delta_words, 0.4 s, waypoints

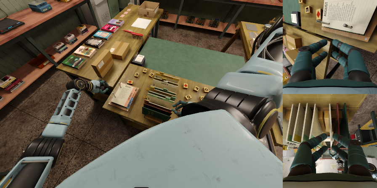R 220 577 216, -66 71 26, -36 0 -93, 12, tips 19 -14 131, 19 14 131, -19 14 131, -19 -14 131. L -275 590 401, 33 80 51, -14 57 -81, 11, tips 19 13 131, 19 -14 131, -19 -14 131, -19 14 131. Base. Head -30 60. Camera 739, 0 87 50, 100 0 0

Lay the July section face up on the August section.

R left 33 down 30 away 11 open 1t500500500i500499500m500499500r500500500 L right 0 open 1t500500500i500500500m500500500r500500500 B500500500
